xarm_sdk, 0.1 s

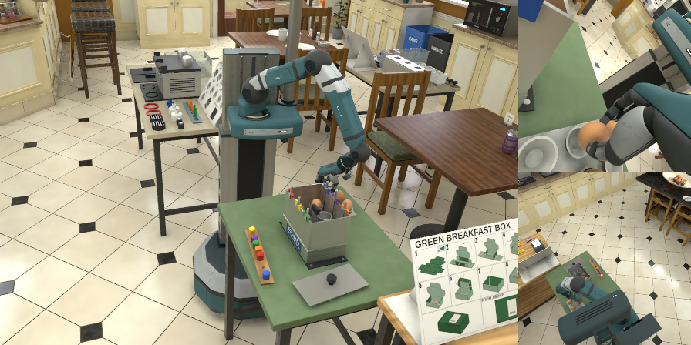R 375 247 80, -7 7 -99, -68 -73 0, 18, tips 15 24 124, 16 70 125, 7 43 64. Base. Camera 1813 -311 1033, -85 17 -51, 17 98 5
arm.set_servo_cartesian([374.9, 247.3, 79.6, -179.8, 5.9, -42.8])
arm.set_gripper_position(156)
arm.move_thumb(15.3, 24.3, 124.2)
arm.move_index(15.5, 70.3, 125.2)
arm.move_middle(6.8, 43.5, 64.0)
base.move(0.0, 0.0, 0.0)

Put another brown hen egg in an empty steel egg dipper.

arm.set_servo_cartesian([375.9, 247.3, 127.4, -180.0, 5.9, -42.7])
arm.set_gripper_position(23)
arm.move_thumb(15.3, 34.0, 122.1)
arm.move_index(16.8, 60.2, 123.1)
arm.move_middle(6.8, 44.5, 62.8)
base.move(0.2, 0.0, 0.0)
